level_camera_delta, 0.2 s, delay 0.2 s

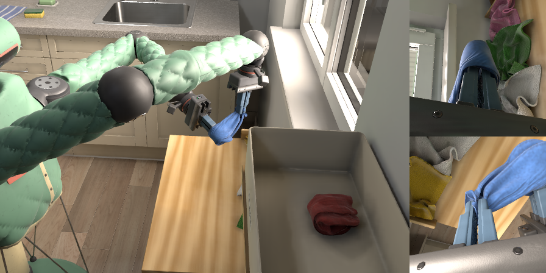R 132 673 1149, -11 99 -8, -78 -14 -61, 4. L 54 720 1084, 63 29 -72, -21 96 21, 4. Camera 933, 1 56 83, 100 -3 0

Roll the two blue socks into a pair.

R497502498498499502496 L500499501519508476496
